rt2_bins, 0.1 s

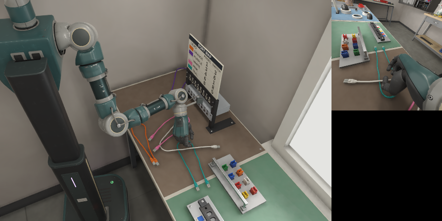R -104 -556 882, -20 -38 -90, -90 44 2, 7, tips 18 31 107, 18 63 108, 6 43 74, -10 40 66, -22 39 60. Base. Camera -835 -306 1908, 67 -12 -73, -18 -98 0

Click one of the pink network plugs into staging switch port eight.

0 129 138 132 130 127 114 235 128 128 128 128 128 128 128 128 128 128 128 128 128 128 128 128 128 128
